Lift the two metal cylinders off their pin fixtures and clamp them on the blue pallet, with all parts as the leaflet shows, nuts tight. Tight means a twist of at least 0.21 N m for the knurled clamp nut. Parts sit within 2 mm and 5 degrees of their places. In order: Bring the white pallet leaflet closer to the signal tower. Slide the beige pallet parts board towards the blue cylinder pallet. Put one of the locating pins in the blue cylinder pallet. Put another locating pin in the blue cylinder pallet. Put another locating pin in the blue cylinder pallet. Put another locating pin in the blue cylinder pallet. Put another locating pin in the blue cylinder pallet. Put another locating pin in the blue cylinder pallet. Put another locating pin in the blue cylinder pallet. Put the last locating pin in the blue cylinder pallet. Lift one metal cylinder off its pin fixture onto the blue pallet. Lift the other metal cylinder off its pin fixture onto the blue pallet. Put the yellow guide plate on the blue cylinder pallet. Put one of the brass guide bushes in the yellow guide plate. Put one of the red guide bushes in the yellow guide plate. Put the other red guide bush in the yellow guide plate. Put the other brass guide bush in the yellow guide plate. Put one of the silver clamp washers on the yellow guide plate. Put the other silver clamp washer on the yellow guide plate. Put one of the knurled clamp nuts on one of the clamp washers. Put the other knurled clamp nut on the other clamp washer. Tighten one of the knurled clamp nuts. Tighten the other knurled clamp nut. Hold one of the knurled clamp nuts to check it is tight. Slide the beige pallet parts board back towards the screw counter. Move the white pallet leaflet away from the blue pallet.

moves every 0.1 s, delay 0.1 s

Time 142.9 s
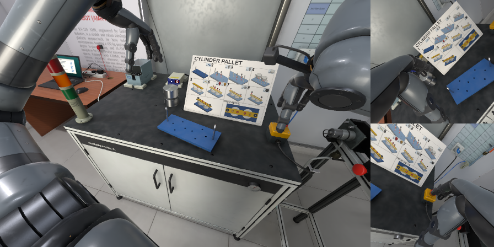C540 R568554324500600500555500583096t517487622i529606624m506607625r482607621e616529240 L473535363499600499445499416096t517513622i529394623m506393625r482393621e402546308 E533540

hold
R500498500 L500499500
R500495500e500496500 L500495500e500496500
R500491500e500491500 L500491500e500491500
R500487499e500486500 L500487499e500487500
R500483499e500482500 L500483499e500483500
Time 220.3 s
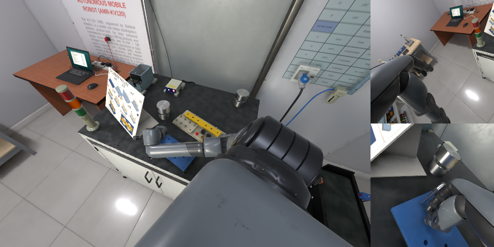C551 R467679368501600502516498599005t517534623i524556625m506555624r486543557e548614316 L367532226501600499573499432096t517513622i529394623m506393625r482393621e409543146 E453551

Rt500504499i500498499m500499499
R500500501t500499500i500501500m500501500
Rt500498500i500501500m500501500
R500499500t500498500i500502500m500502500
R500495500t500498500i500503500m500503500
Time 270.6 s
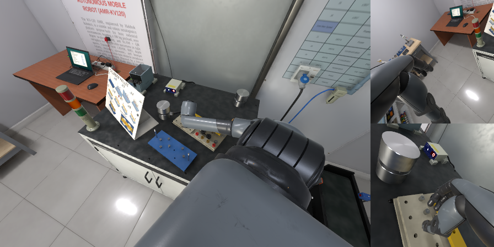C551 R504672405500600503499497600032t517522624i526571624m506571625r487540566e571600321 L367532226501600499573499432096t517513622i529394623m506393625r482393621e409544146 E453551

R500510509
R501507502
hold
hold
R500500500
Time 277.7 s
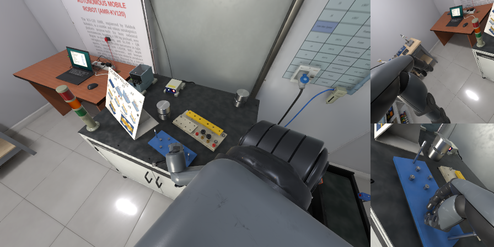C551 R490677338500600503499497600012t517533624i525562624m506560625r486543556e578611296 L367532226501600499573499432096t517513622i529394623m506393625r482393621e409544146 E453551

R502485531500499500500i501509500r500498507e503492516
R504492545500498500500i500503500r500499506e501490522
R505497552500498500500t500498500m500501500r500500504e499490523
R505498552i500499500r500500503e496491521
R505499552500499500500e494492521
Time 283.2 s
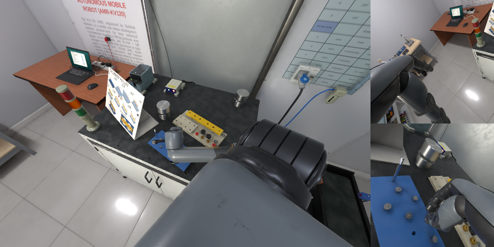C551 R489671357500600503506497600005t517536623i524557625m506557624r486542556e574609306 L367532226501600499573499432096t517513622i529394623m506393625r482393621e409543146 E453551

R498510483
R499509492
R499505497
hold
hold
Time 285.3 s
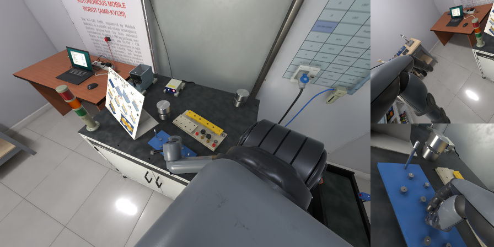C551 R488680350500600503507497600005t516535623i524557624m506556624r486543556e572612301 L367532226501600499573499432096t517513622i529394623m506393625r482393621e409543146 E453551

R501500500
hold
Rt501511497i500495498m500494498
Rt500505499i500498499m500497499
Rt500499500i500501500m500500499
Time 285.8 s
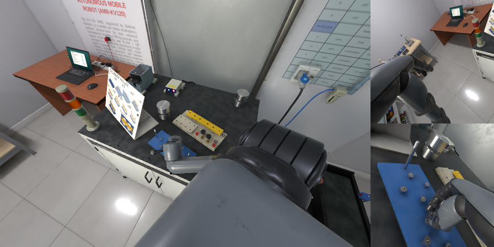C551 R488680350500600503507497600005t516535623i524557624m506557625r486543556e572612301 L367532226501600499573499432096t517513622i529394623m506393625r482393621e409543146 E453551

R500499500m500501500
R500498500t500499500i500502500m500502500
R500495500t500498500i500502500m500502500
R501491500t500496500i500504500m500504500
R500481502t500490500i501510500m500511500r500498504
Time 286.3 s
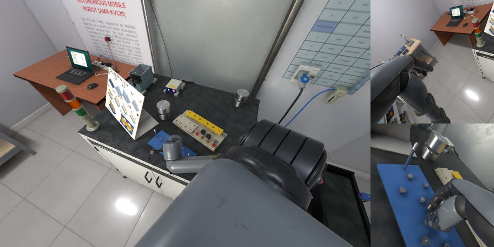C551 R488678350500600503507497600010t516532624i525559624m506559625r486543556e572612301 L367532226501600499573499432096t517513622i529394623m506393625r482393621e409543146 E453551

R499472504t501486500i501515500m500515500r500497506
R496467515500498500500t501483500i502517500m500517500r500498507
R492466529500495499500t501483500i502518500m500517500r500499506e497491521
R489472542500493499500t500482500i502518500m500518500r500500505e493489528
R487480549500492500500t500482500i502518500m500518500e490490528
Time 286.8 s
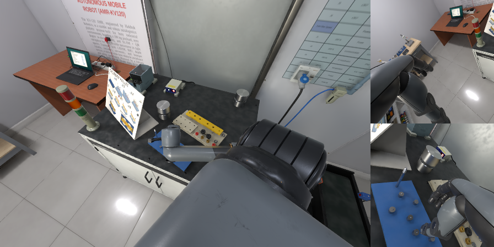C551 R486663359500600503502497600053t517512624i527582625m506581625r487540564e573610306 L367532226501600499573499432096t517513622i529394623m506393625r482393621e409544146 E453551

R486487552500491500500t500483499i502517500m500518500e487490527
R486490552500491500500t500485498i501513500m500517500e485489526
R486491552501491500500t500490498e483489526
R486492552501491500500i500505499e481489525
R486493552500491500500
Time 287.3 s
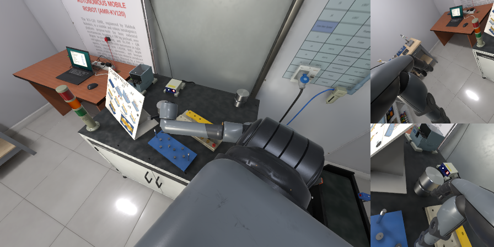C551 R479657384500600502488498599096t517489622i529603624m506606625r487540567e565604320 L367532226501600499573499432096t517513622i529394623m506393625r482393621e409544146 E453551

R486493553500491500500
R486494553501491500500
R486494552501492501500
R488497546500493501500
R490500537500494500500
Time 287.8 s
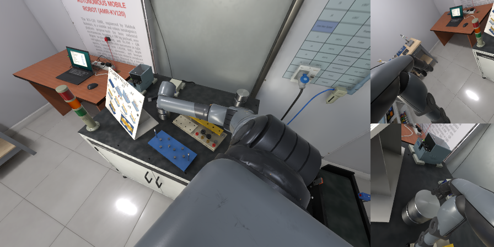C551 R471652415500600502471498596096t517487622i529606623m506607625r487540567e551597332 L367532226501600499573499432096t517513622i529394623m506393625r482393621e409544146 E453551

R494505525501495500500
R497509513
R499509505501499500500
hold
hold
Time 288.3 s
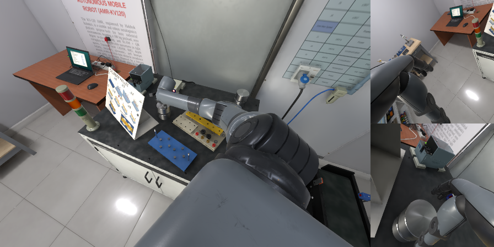C551 R469655425500600502465498594096t517487622i529606623m506607625r487540567e541595336 L367532226501600499573499432096t517513622i529394623m506393625r482393621e409544146 E453551

hold
hold
R498509499
R497517498
R498521498
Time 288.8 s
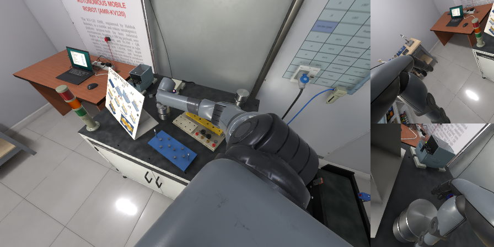C551 R468656425500600502465498594096t517487622i529606623m506607625r487540567e540595336 L367532226501600499573499432096t517513622i529394623m506393625r482393621e409544146 E453551

R499519499
R500515499
R500510500
R500506500
hold
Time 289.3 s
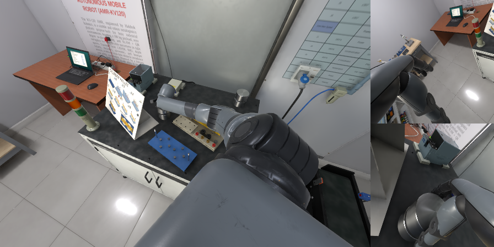C551 R468665424500600502465498594096t517487622i529606623m506607625r487540567e536598335 L367532226501600499573499432096t517513622i529394623m506393625r482393621e409544146 E453551

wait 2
Rt500504502i499491502m500495500
hold
Rt501500500i499492501
Rt500501501i500501500m500496500
Rm500496500
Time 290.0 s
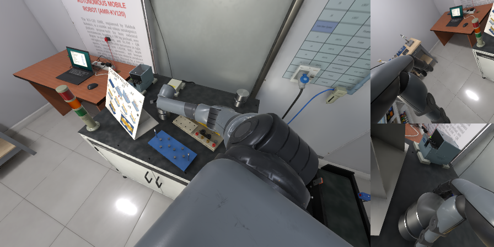C551 R468666424500600503465498594096t517487621i528599625m506602625r487540567e536598335 L367532226501600499573499432096t517513622i529394623m506393625r482393621e409544146 E453551

Rm500496500
Rt500499500m500495500
Rm500495500
Rm500495500
Rt500505502i500497501m500498500
Rt500516504i499492502m500493500r500500498
Rt500526505i499487503m500488500r500500497
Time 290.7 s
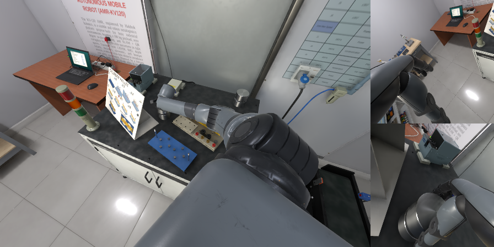C551 R468666424500600503465497594094t517488622i529601625m506596625r487540567e536598334 L367532226501600499573499432096t517513622i529394623m506393625r482393621e409543146 E453551

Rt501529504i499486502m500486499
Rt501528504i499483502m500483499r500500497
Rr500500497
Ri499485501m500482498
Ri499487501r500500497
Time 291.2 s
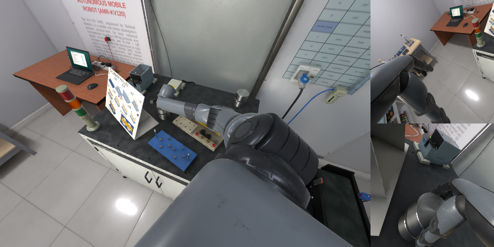C551 R468666424500600503465497594086t517493624i528596625m506595625r487540561e536598334 L367532226501600499573499432096t517513622i529394623m506393625r482393621e409544146 E453551

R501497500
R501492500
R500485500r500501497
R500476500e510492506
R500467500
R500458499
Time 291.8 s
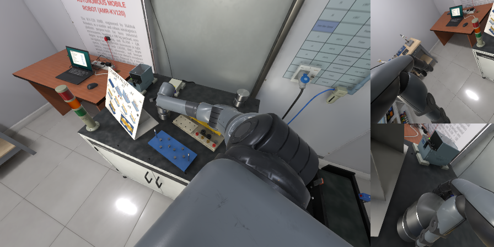C551 R468663423500600502465498594085t517494624i528596625m506595625r487541558e539596334 L367532226501600499573499432096t517513622i529394623m506393625r482393621e409543145 E453551

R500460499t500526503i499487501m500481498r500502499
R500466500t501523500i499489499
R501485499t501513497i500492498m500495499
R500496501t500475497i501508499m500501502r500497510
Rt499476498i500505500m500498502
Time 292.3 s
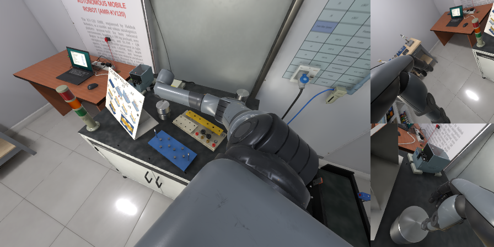C551 R468644424499600503465497594036t518524626i526579625m506576623r486543556e543592339 L367532226501600499573499432096t517513622i529394623m506393625r482393621e409544146 E453551

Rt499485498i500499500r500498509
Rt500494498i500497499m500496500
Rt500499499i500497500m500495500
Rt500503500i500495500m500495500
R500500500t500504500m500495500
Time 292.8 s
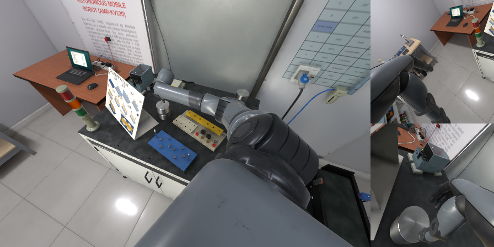C551 R468644424500600503465498594058t517502624i527581625m506572624r487540567e543592338 L367532226501600499573499432096t517513622i529394623m506393625r482393621e409544146 E453551

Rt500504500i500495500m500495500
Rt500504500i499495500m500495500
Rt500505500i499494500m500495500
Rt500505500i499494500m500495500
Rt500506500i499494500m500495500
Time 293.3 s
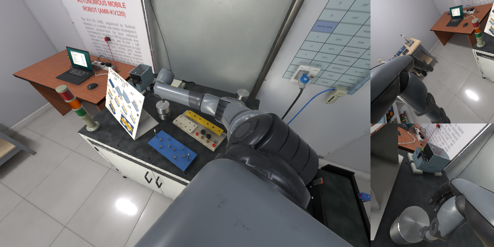C551 R468644424500600502465498594044t517508624i526573625m506564625r487540567e543592338 L367532226501600499573499432096t517513622i529394623m506393625r482393621e409544146 E453551

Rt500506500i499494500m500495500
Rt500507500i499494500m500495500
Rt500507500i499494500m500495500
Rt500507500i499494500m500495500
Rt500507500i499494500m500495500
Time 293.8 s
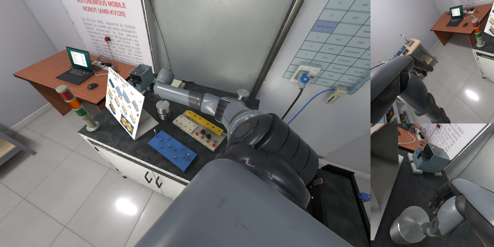C551 R468644424500600502465498594026t517518624i525564625m506557625r487540567e543592338 L367532226501600499573499432096t517513622i529394623m506393625r482393621e409544146 E453551

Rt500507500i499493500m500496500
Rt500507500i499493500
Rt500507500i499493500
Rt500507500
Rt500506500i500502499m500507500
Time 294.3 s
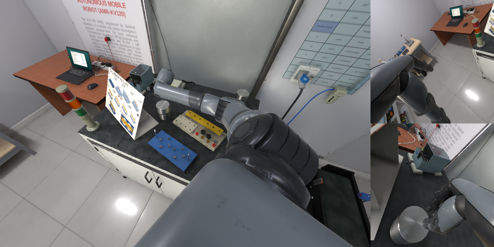C551 R468644424500600502465498594009t517528624i524554626m506552625r487540567e543592338 L367532226501600499573499432096t517513622i529394623m506393625r482393621e409544146 E453551

R500501500t500499500i501511500m500514500
R500502499t500491499i502518499m500514499
R499505498t500485500i502520500m500518500
R499509497t500482500i502519500m500517501
R499512497t500482500i502519500m500519501
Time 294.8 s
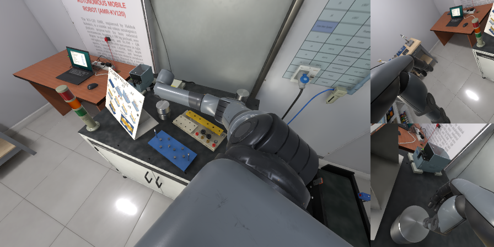C551 R467645424500600502465498594027t517524624i525568625m506567624r487540567e543592338 L367532226501600499573499432096t517513622i529394623m506393625r482393621e409544146 E453551

R499513497t500481500i502519500m500520500
R499514498t500481500i502517500m500520500
R500515499t500483499i502517499m500519499
R500514500t500486497i501514498m500515499
R500513500t500491498
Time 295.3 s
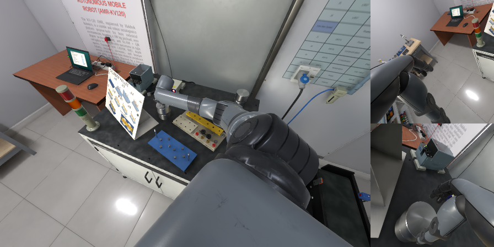C551 R467653423500600502465498594085t517496624i528597625m506598625r487540567e541595336 L367532226501600499573499432096t517513622i529394623m506393625r482393621e409544146 E453551

R500512500
R500512499
R500511499
R500510500
R500507501
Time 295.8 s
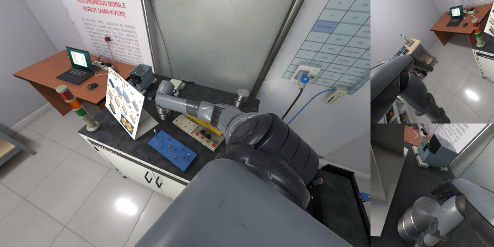C551 R467660423500600502465498594096t517487622i529606623m506607624r487540567e539597335 L367532226501600499573499432096t517513622i529394623m506393625r482393621e409544146 E453551

R500504500
R500502500
hold
hold
hold
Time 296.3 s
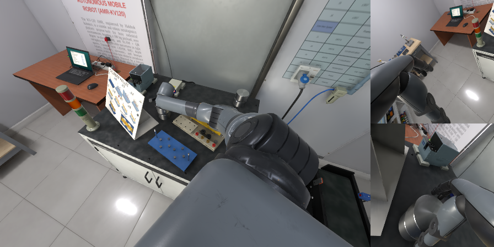C551 R467662423500600502465498594096t517487622i529606623m506607624r487540567e538597335 L367532226501600499573499432096t517513622i529394623m506393625r482393621e409544146 E453551

Rt500509502i499493501m500496500
Rt500511502i499490501m500494500
Rt500510501m500494500
Rt500506500i499493500m500494500
Rt500499500i499493500m500494500
Ri500498501m500494501
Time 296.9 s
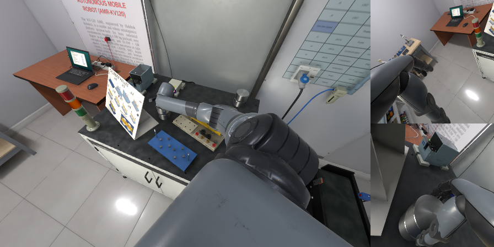C551 R467662423500600503465498594085t517496623i528596624m506599624r487540567e538597335 L367532226501600499573499432096t517513622i529394623m506393625r482393621e409544146 E453551

Rm500494501
Rm500495500
Rt500513502i499493500r500500499
Rt500524502i499487500m500491499r500500497
Rt501533501i499483500m500486499
Rr500500497
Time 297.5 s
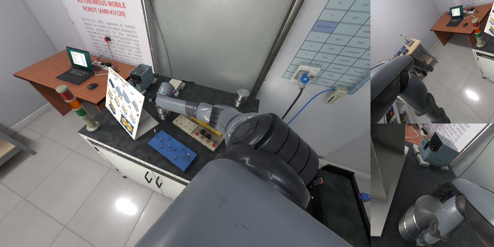C551 R467662423500600502465498594082t517496624i528594624m506595624r487540565e538597335 L367532226501600499573499432096t517513622i529394623m506393625r482393621e409544146 E453551

Rm500485499r500500497
Rr500500497
Rr500500497
hold
R500499500r500501497
R500498500
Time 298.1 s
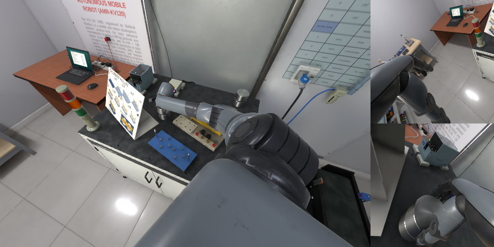C551 R467662423500600502465498594081t517497624i528594624m506595624r487540560e538597335 L367532226501600499573499432096t517513622i529394623m506393625r482393621e409544146 E453551

R500496500
R501495500r500501498
R500493500
R500492499
R499492499
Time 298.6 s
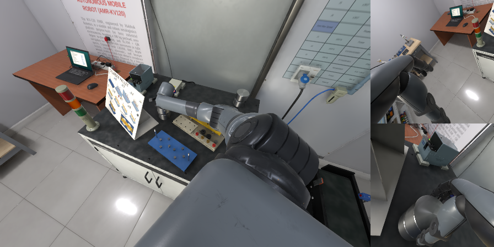C551 R467661422500600502465498594081t516497624i528593625m506595624r487542557e539597334 L367532226501600499573499432096t517513622i529394623m506393625r482393621e409543145 E453551

hold
hold
hold
R500494499
hold
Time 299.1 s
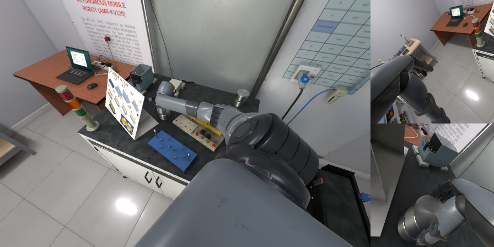C551 R467660422500600502465498594081t516497624i528593625m506595624r487542556e539597335 L367532226501600499573499432096t517513622i529394623m506393625r482393621e409543145 E453551

R501493499
R501490499
R500483499
R500477499
R500471499t503530500i499483500r500501500
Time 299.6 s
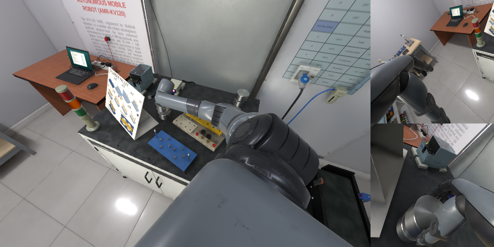C551 R467656422500600502465498594081t516497624i528593625m506595624r487542556e540596335 L367532226501600499573499432096t517513622i529394623m506393625r482393621e409543145 E453551

R500464499
R500462499e510488507
R500468498e508489506
R500478498e504493504
Re502496502
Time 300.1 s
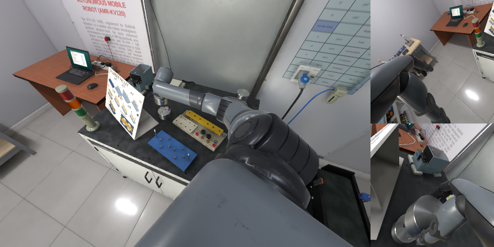C551 R467640422500600503465497594081t517497624i528593624m506594624r486543556e544592338 L367532226501600499573499432096t517513622i529394623m506393625r482393621e409543145 E453551

hold
hold
hold
hold
R501496498
R501495498
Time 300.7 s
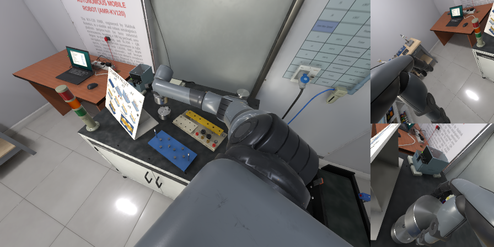C551 R467639422500600502465498594081t517497624i528593624m506594624r486543556e545591338 L367532226501600499573499432096t517513622i529394623m506393625r482393621e409543145 E453551

R501495498
hold
hold
hold
R503494491
R506493482
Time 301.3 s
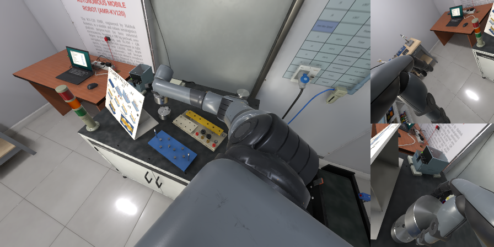C551 R467639422500600502465498594081t517497624i528593624m506594624r486543556e545591338 L367532226501600499573499432096t517513622i529394623m506393625r482393621e409543145 E453551

R511497471
R515502462500499500500
R517507456
R518509454500499500500
R517511454
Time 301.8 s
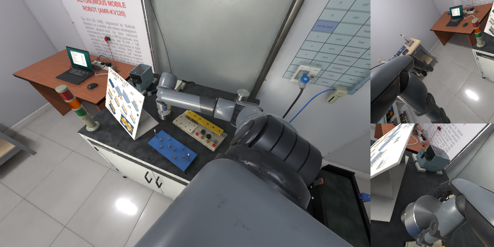C551 R473640406500600503464497593081t517497624i528593624m506594624r486543556e559594333 L367532226501600499573499432096t517513622i529394623m506393625r482393621e409543145 E453551

R517512454e530503480
R517512454499499500500e529501480
R517511454e527501479
R517512453500499500500e525502477
R517512453e524501476
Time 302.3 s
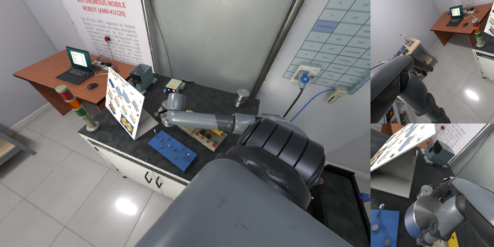C551 R482648382499600503463497593081t517497624i528593624m506594624r486543556e575596321 L367532226501600499573499432096t517513622i529394623m506393625r482393621e409543145 E453551

R517513453499499500500t501530500e523500475
R517512454e521500475
R516513455e519499475
R515514457500499500500e517499476
R512513465e513499479
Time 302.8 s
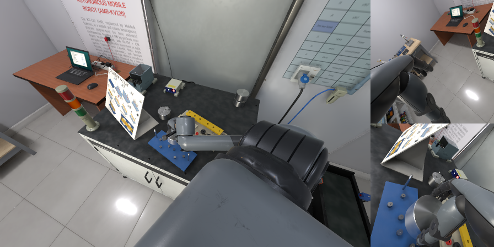C551 R490655360499600503462497592081t517497624i528593624m506594624r486543556e587596307 L367532226501600499573499432096t517513622i529394623m506393625r482393621e409543146 E453551

R509512474
R506510485
R503510492
R501505497
R500500499
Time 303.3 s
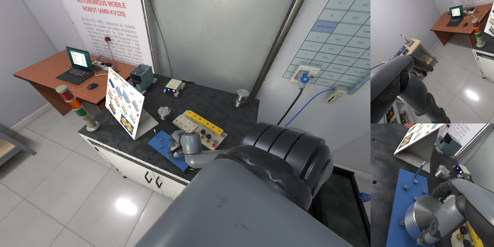C551 R495664345499600503461497592081t517497624i528593624m506594624r486543556e591597299 L367532226501600499573499432096t517513622i529394623m506393625r482393621e409544146 E453551

hold
hold
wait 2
R500498500
R500498501
R500498500
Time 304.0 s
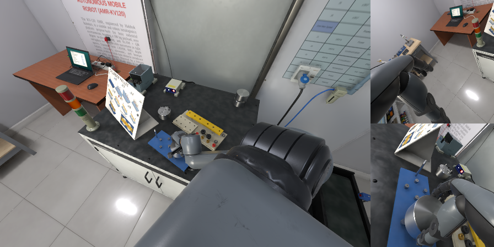C551 R495665345499600503461497592081t517497624i528593624m506594624r486543556e591597299 L367532226501600499573499432096t517513622i529394623m506393625r482393621e409544146 E453551

hold
hold
R500498499
R500501499
R499503498
R499503498
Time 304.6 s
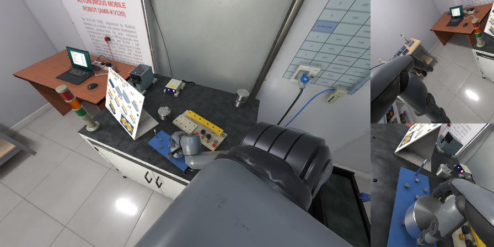C551 R495665345499600503461497592081t517497624i528593624m506594624r486543556e591598299 L367532226501600499573499432096t517513622i529394623m506393625r482393621e409544146 E453551

R499502498
R500503499
R500503499
R500503500
R500502500
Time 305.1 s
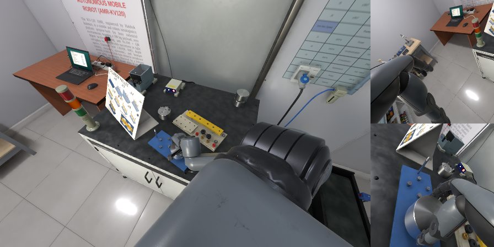C551 R494669345499600503461497592081t517497624i528593624m506594624r486543556e590599298 L367532226501600499573499432096t517513622i529394623m506393625r482393621e409544146 E453551

R501503499
R501497499
R501497500t503529501
hold
hold
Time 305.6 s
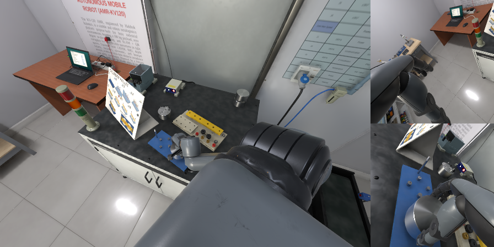C551 R495669345499600503461497592081t517496624i528593624m506594624r486543556e590599298 L367532226501600499573499432096t517513622i529394623m506393625r482393621e409544146 E453551

hold
hold
R500499499500498500500
R500500498500496500500
R501500498500495500500
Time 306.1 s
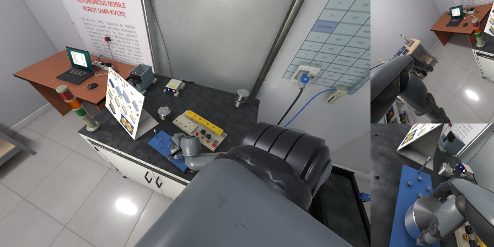C551 R495669345499600503460497591081t517496624i528593624m506594624r486543556e590599298 L367532226501600499573499432096t517513622i529394623m506393625r482393621e409544146 E453551

R501500499500496501500
hold
R500500500500501500500
R500500500501503500500
R500500500501504500500
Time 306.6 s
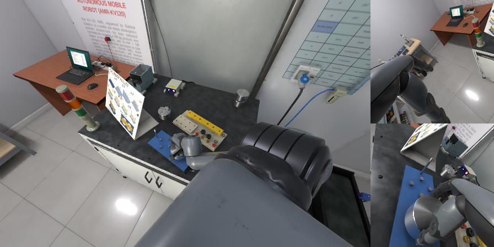C551 R494669345499600502456497590081t517496624i528593624m506594624r486543556e591598299 L367532226501600499573499432096t517513622i529394623m506393625r482393621e409544146 E453551

R501500500500504500500
R500500500500504500500
R500500500500504500500
R500500500500504500500
R500500500501504501500
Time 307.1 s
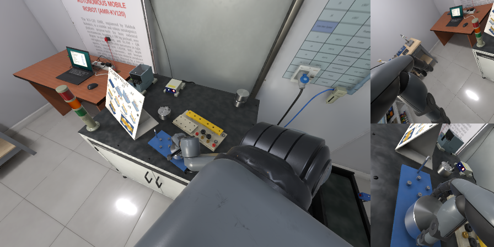C551 R495669345500600502463498593081t517496624i528593624m506594624r486543556e589600297 L367532226501600499573499432096t517513622i529394623m506393625r482393621e409544146 E453551

hold
R500500500500500500500
R500500500500497500500
R500500500500496500500
R500500500500496500500
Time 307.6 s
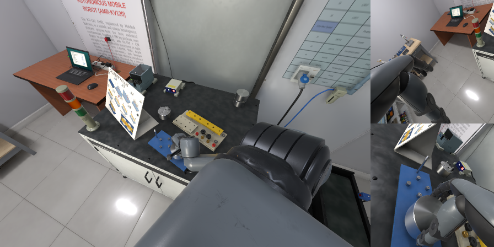C551 R495669345499600503463497593081t517496624i528593624m506594624r486543556e589601297 L367532226501600499573499432096t517513622i529394623m506393625r482393621e409544146 E453551

hold
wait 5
R500502500
R500503500
R500505500
hold
